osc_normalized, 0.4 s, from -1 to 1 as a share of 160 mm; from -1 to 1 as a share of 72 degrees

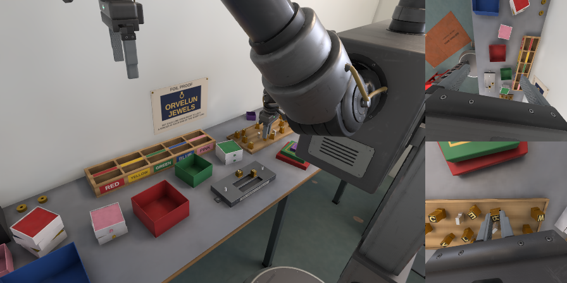R 482 -283 49, 0 0 -100, -14 99 0, 17. L 447 402 527, 0 0 -100, 96 -27 0, 110. Base. Camera -70 665 703, 57 -60 -55, -70 -71 4

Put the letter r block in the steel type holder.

[-0.140, 0.301, 0.201, -0.015, -0.003, 0.196, 1.00, 0.000, 0.000, 0.000, 0.000, 0.000, 0.000, -1.00, 0.000, 0.000, 0.000]
